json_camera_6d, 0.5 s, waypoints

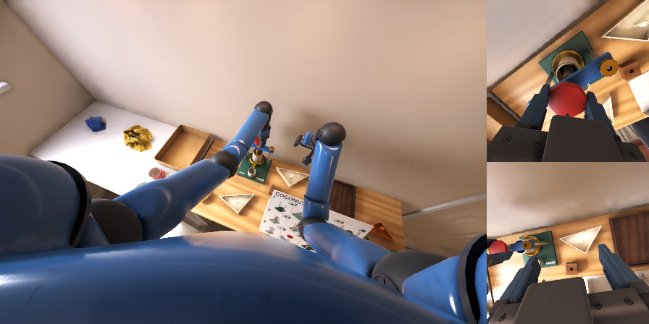R 286 -65 725, 6 10 99, 92 38 -9, 94. L 89 -113 891, 1 49 87, 40 80 -46, 56. Base. Camera 963, 0 -50 -86
{"right": {"position": [0.286, -0.065, 0.725], "rotation": [0.382, -0.922, 0.066, 0.922, 0.375, -0.092], "gripper": 0.094}, "left": {"position": [0.089, -0.113, 0.891], "rotation": [0.918, -0.348, 0.191, 0.397, 0.797, -0.455], "gripper": 0.056}, "base": [0.000, 0.000, 0.000]}

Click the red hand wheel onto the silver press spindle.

{"right": {"position": [0.287, -0.068, 0.730], "rotation": [0.382, -0.921, 0.072, 0.922, 0.376, -0.093], "gripper": 0.094}, "left": {"position": [0.088, -0.111, 0.893], "rotation": [0.918, -0.344, 0.198, 0.397, 0.794, -0.460], "gripper": 0.046}, "base": [0.000, 0.000, 0.000]}
